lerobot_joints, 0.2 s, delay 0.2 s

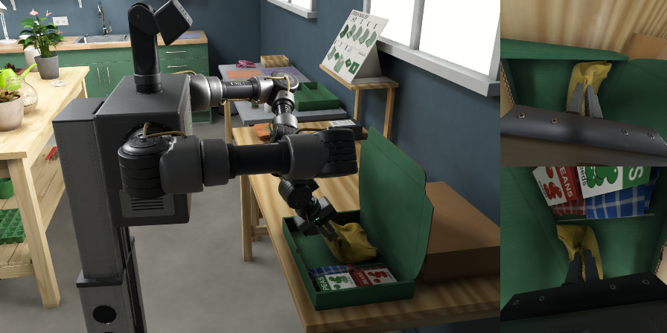R joints 90 -4 -119 103 -58 -42 97, 517 35 913, 56 19 -81, -81 -7 -58, 7. L joints 86 28 -117 124 -62 -54 93, 502 174 912, 58 -9 -81, 82 8 57, 6. Torso joints 799. Base. Camera 222 -1112 1658, 5 91 -41, 100 -7 -2
{"right_j1.pos": 90.5, "right_j2.pos": -3.7, "right_j3.pos": -119.2, "right_j4.pos": 103.3, "right_j5.pos": -58.4, "right_j6.pos": -41.9, "right_j7.pos": 96.5, "right_grip.pos": 6, "left_j1.pos": 86.5, "left_j2.pos": 27.9, "left_j3.pos": -116.9, "left_j4.pos": 123.9, "left_j5.pos": -61.9, "left_j6.pos": -53.5, "left_j7.pos": 92.5, "left_grip.pos": 6, "t1.pos": 799.3, "forward.pos": 0.0, "left.pos": 0.0, "turn_left.pos": 0.0}

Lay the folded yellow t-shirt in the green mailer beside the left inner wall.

{"right_j1.pos": 89.1, "right_j2.pos": -3.5, "right_j3.pos": -119.1, "right_j4.pos": 102.7, "right_j5.pos": -57.5, "right_j6.pos": -37.5, "right_j7.pos": 95.9, "right_grip.pos": 5, "left_j1.pos": 85.4, "left_j2.pos": 28.1, "left_j3.pos": -117.3, "left_j4.pos": 123.3, "left_j5.pos": -60.2, "left_j6.pos": -49.1, "left_j7.pos": 91.5, "left_grip.pos": 5, "t1.pos": 798.6, "forward.pos": 0.0, "left.pos": 0.0, "turn_left.pos": 0.0}
